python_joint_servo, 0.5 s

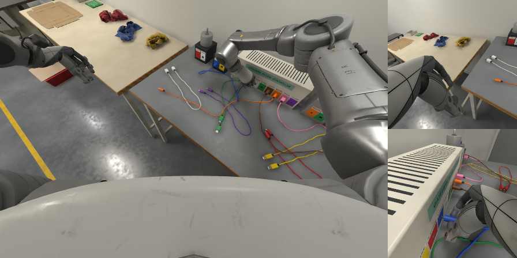R joints 84 34 -103 55 -102 98 2, 699 -298 857, 34 -32 -88, -70 -72 -1, 3, tips 17 37 122, 19 63 123, 7 49 68, -11 46 60. L joints 91 107 -99 117 -94 36 -124, 532 388 1048, 9 -33 -94, -97 -26 0, 13, tips 16 -30 122, 18 -71 124, 6 -47 80, -11 -43 71. Torso joints 710. Base. Head 0 62. Camera 120 2 1390, 47 0 -88, 0 -100 0
right.servo_j([1.461, 0.594, -1.793, 0.961, -1.779, 1.715, 0.032])
right.gripper.move(0.003)
right.move_thumb(0.017, 0.037, 0.122)
right.move_index(0.019, 0.063, 0.123)
right.move_middle(0.007, 0.049, 0.068)
right.move_ring(-0.011, 0.046, 0.060)
left.servo_j([1.596, 1.869, -1.729, 2.036, -1.644, 0.631, -2.169])
left.gripper.move(0.013)
left.move_thumb(0.016, -0.030, 0.122)
left.move_index(0.018, -0.071, 0.124)
left.move_middle(0.006, -0.047, 0.080)
left.move_ring(-0.011, -0.043, 0.071)
torso.move(0.710)
base.move(0.000, 0.000, 0.000)
head.move(-0.001, 1.081)

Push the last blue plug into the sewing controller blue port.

right.servo_j([1.454, 0.594, -1.796, 0.953, -1.783, 1.706, 0.027])
right.gripper.move(0.000)
right.move_thumb(0.018, 0.042, 0.121)
right.move_index(0.020, 0.057, 0.121)
right.move_middle(0.007, 0.048, 0.068)
left.move_thumb(0.016, -0.029, 0.122)
